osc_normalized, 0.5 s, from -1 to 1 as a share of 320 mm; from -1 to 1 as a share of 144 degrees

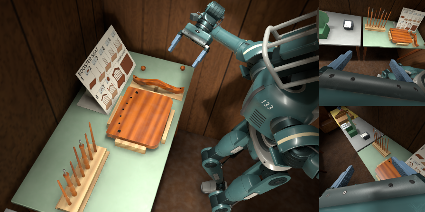R 401 -165 535, 59 54 -60, 68 -73 1, 110. L 265 492 471, 63 -42 -66, -55 -84 1, 110. Base. Camera 617 661 1302, -11 -61 -79, -99 9 7

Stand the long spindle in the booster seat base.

[0.000, 0.000, 0.000, 0.000, 0.000, 0.000, -1.00, 0.000, 0.000, 0.000, 0.000, 0.000, 0.000, -1.00, 0.143, 0.052, -0.055]
